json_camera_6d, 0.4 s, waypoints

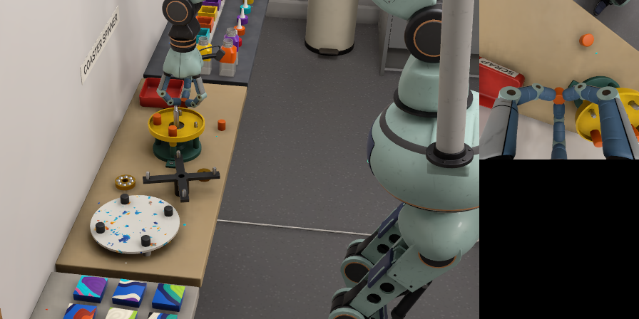R -132 -132 1890, -3 82 57, -14 56 -82, 13, tips 0 -14 132, 12 7 132, -13 7 132. Base. Camera 1840, 2 -82 -57
{"arm": {"position": [-0.132, -0.132, 1.890], "rotation": [0.990, 0.102, -0.102, -0.142, 0.560, -0.816], "gripper": 0.013, "thumb": [0.000, -0.014, 0.132], "index": [0.012, 0.007, 0.132], "middle": [-0.013, 0.007, 0.132]}, "base": [0.000, 0.000, 0.000]}

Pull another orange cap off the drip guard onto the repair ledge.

{"arm": {"position": [-0.132, -0.096, 1.924], "rotation": [0.990, 0.102, -0.096, -0.137, 0.564, -0.814], "gripper": 0.000, "thumb": [0.000, 0.004, 0.117], "index": [-0.011, -0.007, 0.107], "middle": [0.012, -0.007, 0.107]}, "base": [0.000, 0.000, 0.000]}
